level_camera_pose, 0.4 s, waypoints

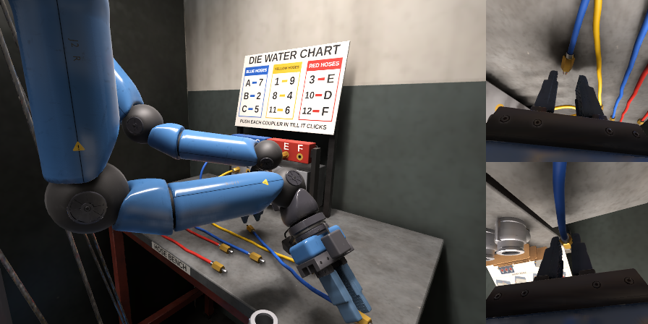R 178 315 350, 43 71 -56, 79 0 61, 18. L 26 331 726, -16 91 39, -92 0 -38, 30. Base. Camera 384, 0 22 97, 100 -1 0
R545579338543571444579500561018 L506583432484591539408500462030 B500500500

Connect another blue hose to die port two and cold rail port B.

R545579338543571444579500561000 L508588430484591539407500462030
